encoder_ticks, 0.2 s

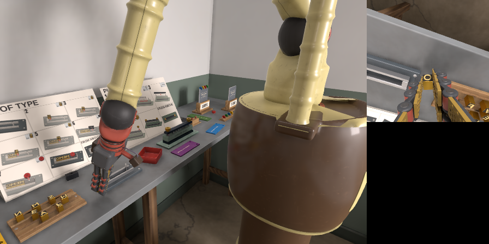R joints -56 28 51 82 -80 18 110, 425 430 907, 39 4 -92, -37 92 -12, 16. Torso joints 416. Base. Camera -107 710 1332, 57 -73 -36, -78 -62 2
1415,2371,2633,2977,1138,2251,3299,16,416,0,0,2048

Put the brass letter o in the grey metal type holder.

1390,2470,2486,3006,1371,2339,2935,7,417,0,0,2048
